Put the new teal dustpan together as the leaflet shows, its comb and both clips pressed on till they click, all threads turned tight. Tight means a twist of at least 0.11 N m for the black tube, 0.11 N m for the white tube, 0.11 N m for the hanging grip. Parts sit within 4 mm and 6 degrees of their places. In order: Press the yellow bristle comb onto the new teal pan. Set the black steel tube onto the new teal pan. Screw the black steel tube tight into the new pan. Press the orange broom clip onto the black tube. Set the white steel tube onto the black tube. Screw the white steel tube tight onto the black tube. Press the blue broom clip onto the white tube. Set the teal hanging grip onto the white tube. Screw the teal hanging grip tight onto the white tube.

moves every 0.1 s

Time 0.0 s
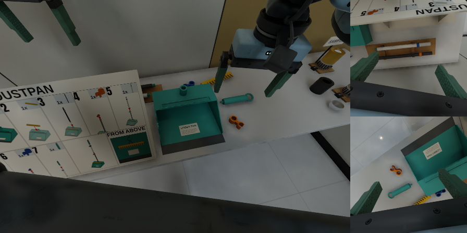C557 R541564308501600500401501514110e608521273 L429545333500600501401500513110e382494271 E507557

hold
E496490
E486468
E476446
E472437
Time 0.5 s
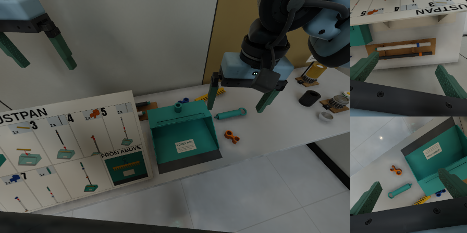C549 R537567308501600500400501508110e606524278 L423547327500600501400500507110e380496262 E503549

E479451
hold
hold
hold
hold
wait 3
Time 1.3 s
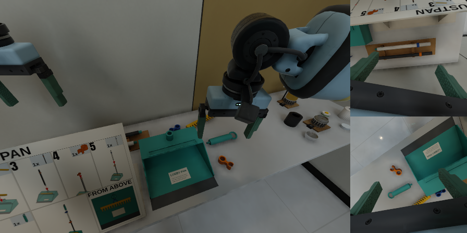C542 R532569309501600500400501502110e603527282 L418550321500600501400500502110e378499254 E500541

R500497500 L500497500
R500492500e499503502 L500492500e502490498
R500487500e498502502 L500486499e504481497
R500482500e498496501 L500481500501500500500e504476496
R500478500e497491500 L500478500e504475496
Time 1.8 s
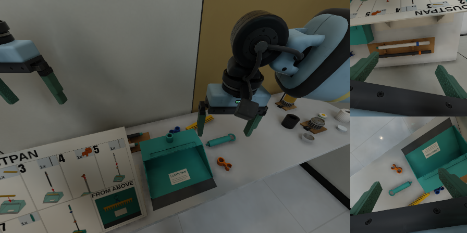C542 R532568310501600500400501502110e602532284 L418549322500600502400500502110e379498255 E500541

R500472500501500500500e497487500 L500473500e505473496
R500473500e497485499 L500473500e505474497
R500477500e498484499 L500476500e504476498
R500479500e498483498 L500479500e503477498
R500479500e498482497 L500479500e503477497
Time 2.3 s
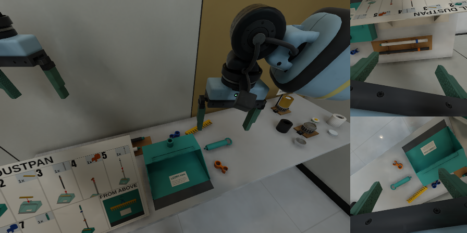C542 R532567314501600501400501502110e601536287 L418548326500600502400500502110e382497257 E500541

R500478500e498482497 L500478499501500500500e503476497
R500477500e498481497 L500477499e503475497
R500477499501500500500e498479496 L500477500e504475497
R500479499e499480495 L500479500e504476498
R500479500e498480495 L500479500e504476497
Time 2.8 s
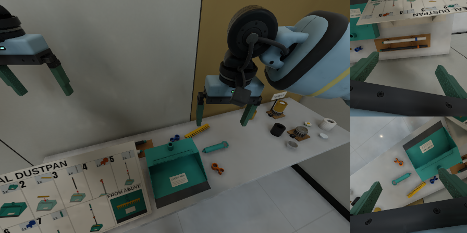C542 R533568319501600502400501502110e600538290 L418548330500600503400500502110e384497260 E500541

R500478500e498478494 L500478500e504475497
R500478500e498477493 L500478499e505475497
R500478500e497478493 L500478499e505475496
R500480500e497479492 L500480500e505476497
R500479500e496477490 L500479500e507476497
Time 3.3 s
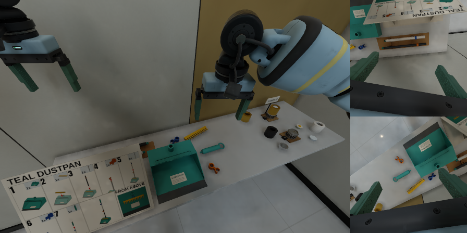C542 R533570327501600502400501502110e598541295 L418551339500600503400500502110e387498267 E500541

R500481500e496478489 L500481500e508477497
R500487500e495482488 L500487501e508481499
R500495500499500500500e495487488 L500495502499500500500e508487501
R500501501498500500500 L500501503
R500505501 L499505502499500500500
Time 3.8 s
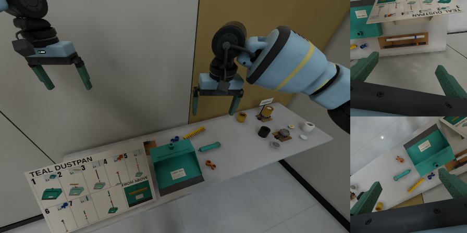C541 R533577338501600499400501502110e596542301 L418557350500600501400500502110e391499277 E500541

R500503501
hold
hold
hold
hold
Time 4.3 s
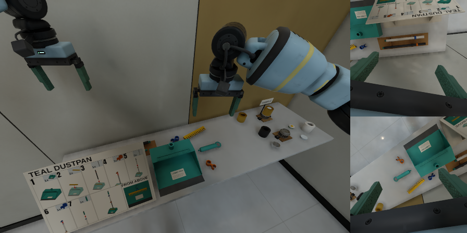C541 R533576338501600500400501502110e596543300 L418556350500600501400500502110e391499277 E500541

L498498500500499500500
L494496497500498501500
L489493495501496501500
L485492493501495501500
L482490491501493501500
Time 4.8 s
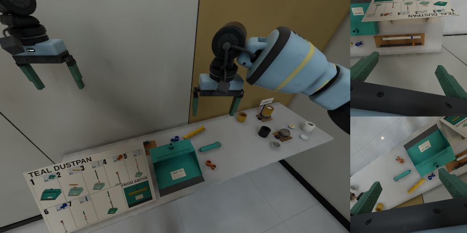C542 R533576338501600500400501502110e596542300 L413554347499600502400499495110e389498274 E500541

L479490489502492502500
L476489487502491502500e490493480
L473488484502490501500e489493478
L471488481502488501500
L470489479502487501500
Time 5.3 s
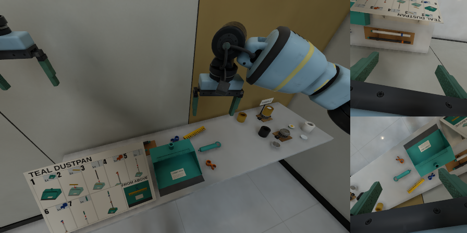C542 R533576338501600500400501502110e596542300 L399548340496600505403497476110e382496264 E500541

L469491476502487500500
L469493474502486500500e483502470
L470495473501486499500e484503469
L473498472501486498500e484506469
L475501471501485497500
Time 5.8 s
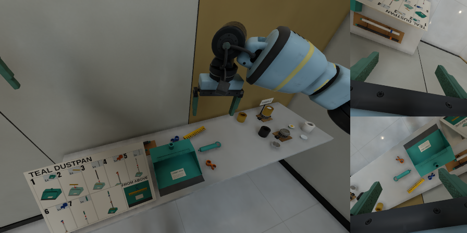C542 R533576338501600500400501502110e596542300 L382546325496600507413501451110e372498248 E500541

L478505471501485497500
L482507472501486496500
L486510473500487496500
L490513475500488495500
L495515478500489495500
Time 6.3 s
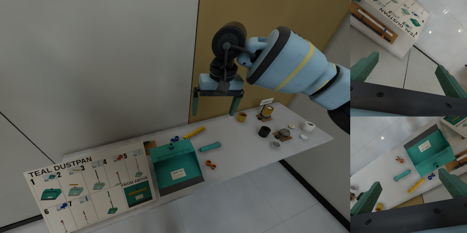C542 R533576338501600500400501502110e596542300 L374551312502600508427507433110e362509232 E500541

L500517481500491494500
L504518484500492494500e488528486
L508518488500493494500e488531490
L512518491500494495500e490531495
L516516494500495495500e492529499
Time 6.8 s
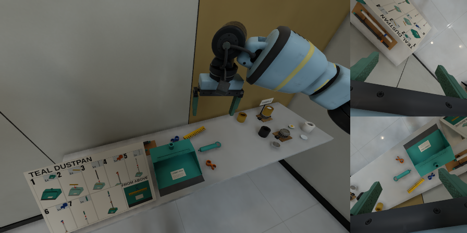C542 R533576338501600500400501502110e596542300 L378561304512599510439516422110e356525226 E500541

L519516496499497495500e493529503
L521512498500498496500e494528506
L523511500500499497500e495527509
L524508502501500498500e497524513
L525508503501500498500e498522514
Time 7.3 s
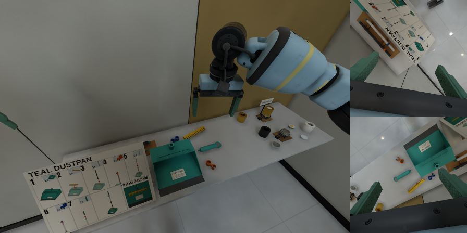C542 R533576337501600500400501502110e596542300 L390568303518598511443520420110e353539229 E500541

L524504503
L523502502501501500500
L523502502501502500500
L521501503502502500500e501509515
L519500503502502501500e502506515
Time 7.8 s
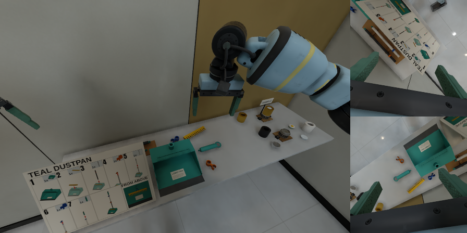C542 R533576337501600500400501502110e596542300 L402569305519597513441522422110e353547238 E500541

L517498502502501501500e502504513
L516499501502501501500e502505512
L514499501e502503511
L512499501501501501500e502503511
L509498502501501501500e502500509
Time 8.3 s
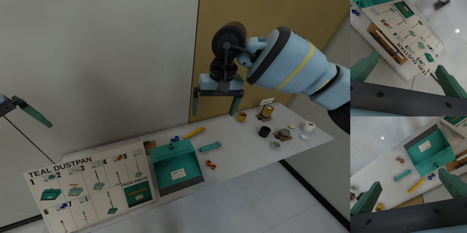C542 R533576338501600500400501502110e596542300 L410568305517597516439523424110e355549245 E500541

L506499501501501501500
L503499500
hold
L501500500
hold
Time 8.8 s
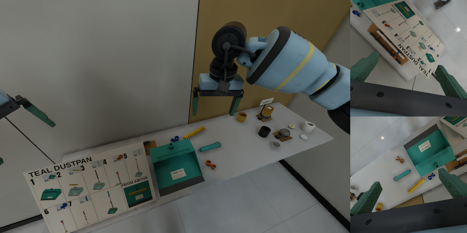C542 R533576338501600500400501502110e596542300 L411568306516597516439523424110e355549247 E500541

hold
hold
B504500503
B515499512
B530499524
B543498534
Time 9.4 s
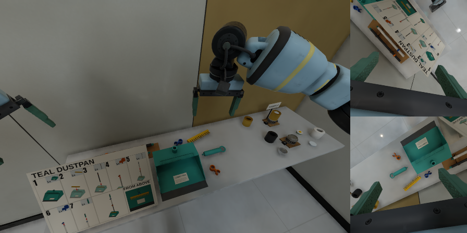C541 R533575338501600501400501502110e597542298 L411568306516597517439523425110e355549248 E500541

B553498541
B557499545
B555499543
B548499538
B536499529
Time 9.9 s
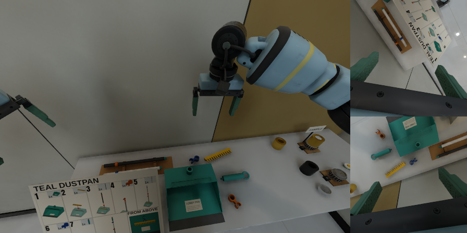C542 R533576337501600500400501502110e596542299 L411568306516597516439523424110e355549246 E500541

B521499517
hold
hold
hold
hold
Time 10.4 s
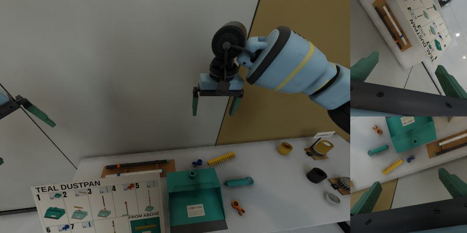C541 R533575338501600500400501502110e596542301 L411568306516597517439523425110e355549248 E500541

hold
hold
hold
hold
R505508509499506501460e503496498
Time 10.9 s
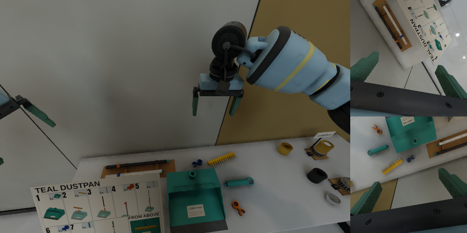C541 R533576338501600500400501502110e596542300 L411568306516597516439523424110e355549247 E500541

R511518521498512503460e505498498
R518527531497519504460
R523536537496525504471
R525542537497528504500
R525547533499528503500
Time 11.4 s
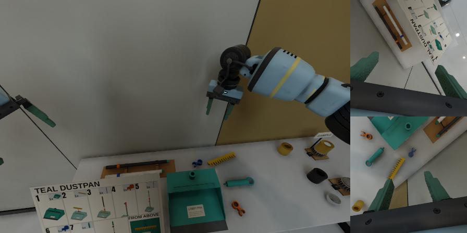C542 R544594355492600495410495544060e598548300 L411568306516597516439523424110e355549246 E500541

R526551528501526502500
R527555522501523501500
R526557515502520500500
R524559508502518499500
R523560502502516498500
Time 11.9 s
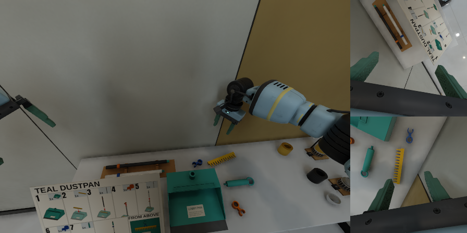C542 R558624363491600501434494575060e600562297 L411568306516597516439523424110e355549247 E500541

R522561497501515498500
R521561495500515497500
R520560494499514497500
R516557495499514497500
R513551496499513496500
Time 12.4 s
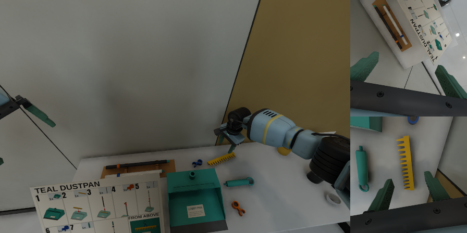C542 R569656361497600501457498590060e600576293 L411568306516597516439523424110e355549247 E500541

R508539497499510497500
R505527498499507498500
R502514499
hold
hold
hold
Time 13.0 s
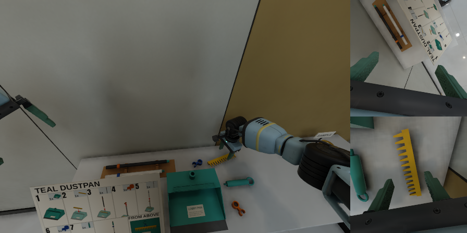C542 R571666360500600500464500593060e594582293 L411568306516597516439523424110e355549247 E500541

hold
R499507500
R499514500
R498523500
R498528500
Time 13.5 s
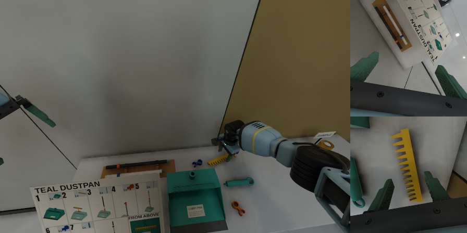C542 R570672360500600500464500593060e591585293 L411568306516597516439523424110e355549247 E500541

R498529499500500499500
R499524500
R499517500
R500512500
hold
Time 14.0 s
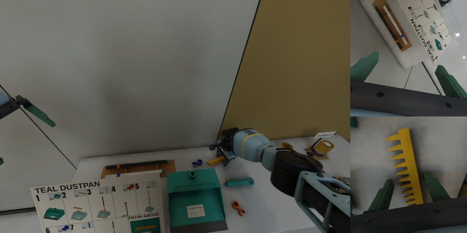C542 R570683360500600500464500593060e579590294 L411568306516597516439523424110e355549247 E500541

R500502500
hold
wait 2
R500500500500500500460
R501500500500500500460
R500500500500500500460
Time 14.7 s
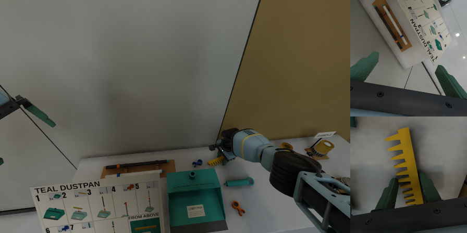C542 R570684360501600500464500593036e579591294 L411568306516597516439523424110e355549247 E500541

R500500500500500500460
R500500500500500500490
R500500500500500500490
R500500500500500500490
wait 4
R500487501
R499473500501498501500
R496464498503495503500
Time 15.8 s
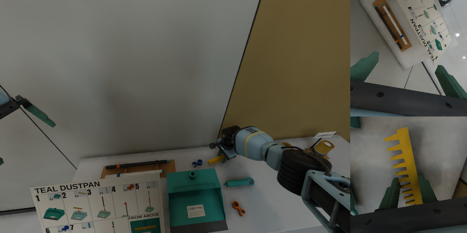C542 R569678360500600501463499593034e586588293 L411568306516597516439523424110e355549246 E500541

R492462493504493505500
R488460489505494505500
R480461479
R471464468501501502500
R464472460499506501500
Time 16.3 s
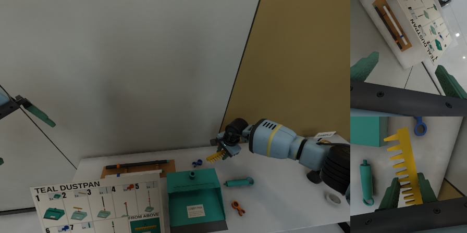C542 R560658351494600507457491590034e606578288 L411568306516597516439523424110e355549247 E500541

R462480456498510500500
R461488454497511499500
R459492454497511499500
R458497454498511499500
R458500456498511499500
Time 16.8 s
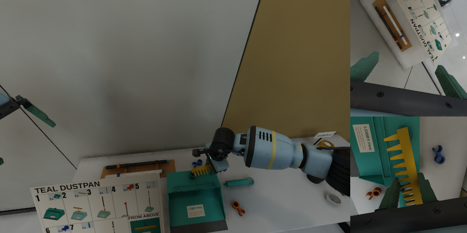C542 R539651327497600505476494597034e606580288 L411568306516597516439523424110e355549247 E500541

R460506461497510499500
R465511468497509499500
R474514478497508499500
R483513488497506499500
R492507496
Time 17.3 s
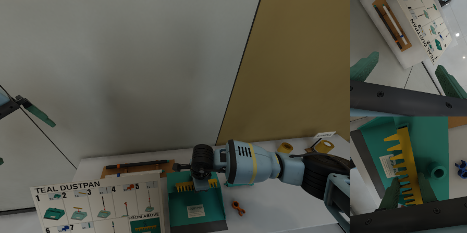C542 R523657313500600500491500600034e595588290 L411568306516597516439523424110e355549247 E500541

R497502499
hold
R500500500
R500501500
R500504501
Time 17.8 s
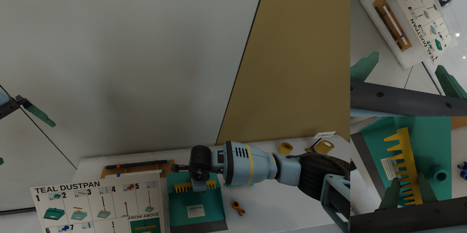C542 R522658312500600500491500600034e594588290 L411568306516597516439523424110e355549247 E500541

R500507501
R500508500
R500506500
R500505500
R500505500
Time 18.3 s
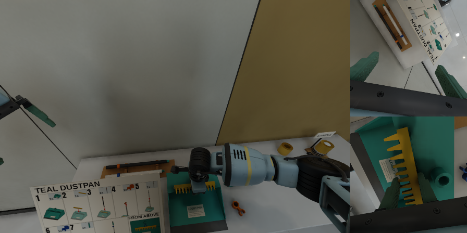C542 R522661313500600500491500600034e593589290 L411568306516597516439523424110e355549247 E500541

R500505500
R500505500
R500507500
R500508500
R500511500
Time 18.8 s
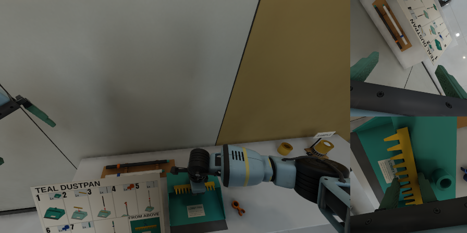C541 R522663313501600500491500600034e592590290 L411568306516597516439523424110e355549247 E500541

R501514499
R501516499
R501517500
hold
R501516500
R501511500
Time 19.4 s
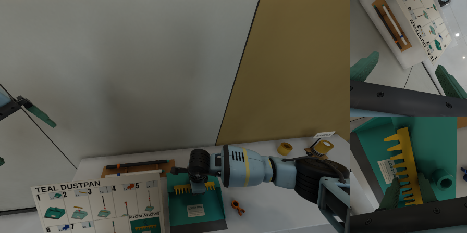C541 R522663313500600501491499600034e592590290 L411568306516597516439523424110e355549247 E500541

R501507500
R501503500
R500500500
hold
hold
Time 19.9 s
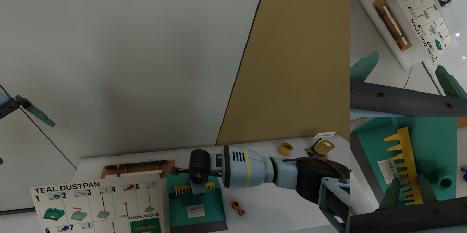C542 R522663312500600500491500600034e593590289 L411568305516597516439523424110e355549247 E500541

hold
hold
R503500497
R507500493
R510500491
R510500490
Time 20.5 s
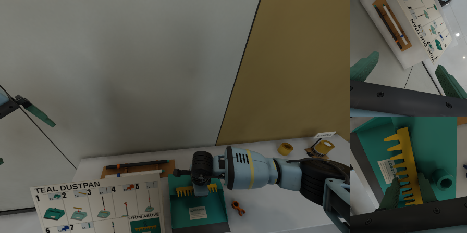C542 R524663310500600500491500600034e595590288 L411568306516597516439523424110e355549247 E500541

R508500491
R506500493
hold
hold
hold
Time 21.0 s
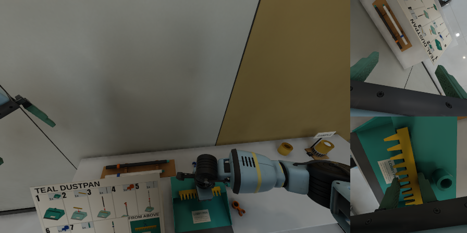C542 R527663307500600500491500600034e598590286 L411568306516597516439523424110e355549247 E500541

R500500500500500500522 L502506513506499501460
L505511527512498502460
L508516540519498502460
R500498500 L509519548525498502473
R500487500 L510520549529499502500
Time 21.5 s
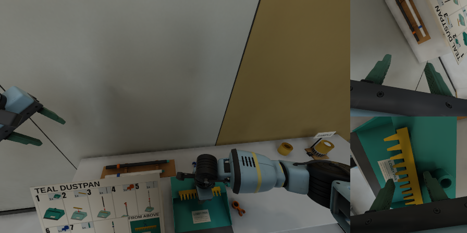C542 R527662307500600500491500600056e598590286 L414574321513590541440540431060e355552248 E500541

R500473499500502502500 L511519546530502501500
R501458496500509507500 L511518542529505501500
R503448493499517513500 L512519538528507501500
R505447490498522515500 L514520534527510501500
R506451487496524514500 L514521530526513503500
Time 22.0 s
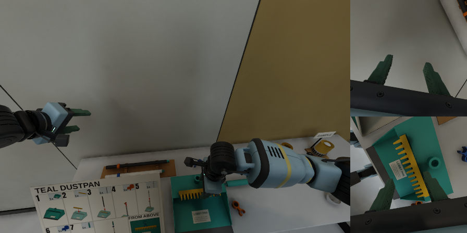C542 R528640305484599502513500599056e610583283 L421584344518558579434567466060e355558246 E500541

R506457486494525511500 L514523526525515504500
R507462486492526509500 L515524522523517506500
R508467487490526507500 L515525517520520508500
R509470489489526506500 L516525513518521509500
R510475495488525505500 L515526509516521511500
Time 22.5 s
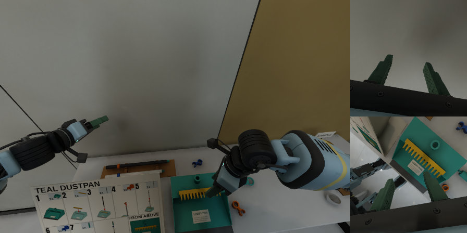C542 R532620298469595500556518581056e621577275 L429597355542528586424562517060e358570248 E500541

R512482501487524503500 L515526506514521513500
R511495509486524502500 L514526503512521514500
R509507515485524502500 L514526501511522515500
R506514517484524502500 L513526499509522516500
R504515516485524501500 L512526498507521517500e506495521
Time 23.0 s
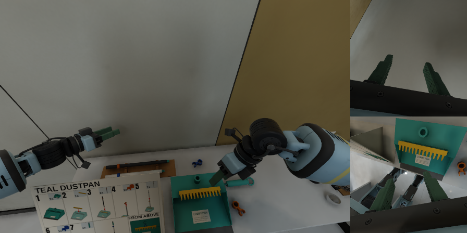C542 R537618302462592491583538540056e625577271 L437611356567525570427533560060e362573255 E500541

R502516514485523501500 L511527497506521518500e507495522
R501516514484523500500 L511529496505520519500
R501515514484523500500 L510527497504520520500
R502515513484523500500 L509529498502519521500
R502516513484523500500e496504501 L508530498500518521500
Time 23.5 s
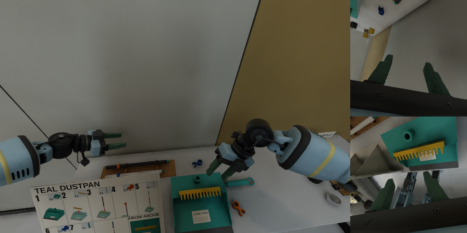C542 R538625309456588483590544494056e622581271 L442624355577543547446505584060e367569268 E500541

R501516513483522500500 L508531497499518522500
R500516513483522500500 L507532498498517523500
R500517513483522500500 L506534499496515524500
R501517514483522500500 L505534500494513525500
R501518515482522499500 L504534501493511525500
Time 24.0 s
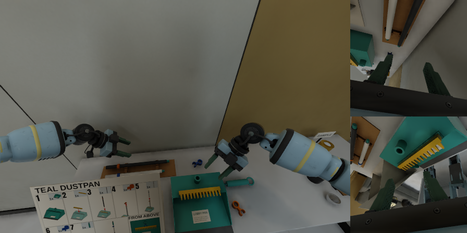C542 R538634316447581476576534445056e619585273 L446642354563574523475491596060e379563286 E500541

R499520515482521499500 L503534501491509524500
R498521515482521499500 L502531501491507522500
R496523513483520500500 L501524502493504517500
R495523511485517500500 L501517501495502511500
R494518506489513499500 L501508500497500506500
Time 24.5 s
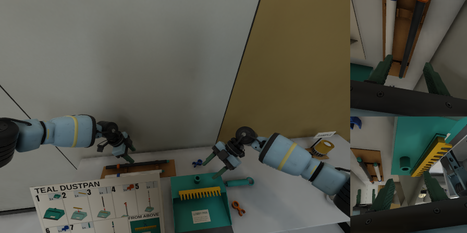C542 R537647325436572473546507411056e611591276 L447658355531595504490499600060e398562299 E500541

R493512502492509499500 L500503500499500502500
R495507500
R499503500499501500500
hold
hold
